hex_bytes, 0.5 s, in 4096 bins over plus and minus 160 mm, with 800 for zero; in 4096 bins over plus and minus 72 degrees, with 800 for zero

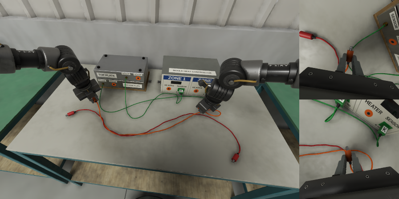R 272 553 433, 3 95 31, 79 -21 57, 17. L -300 553 498, 2 98 20, 80 -13 59, 17. Base. Head 3 48. Camera 619, 0 74 67, 100 0 0

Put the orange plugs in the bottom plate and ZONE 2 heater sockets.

ADC9E29B87D784EC19FFF8BCBC393D7E6832C11FF3800800800800800
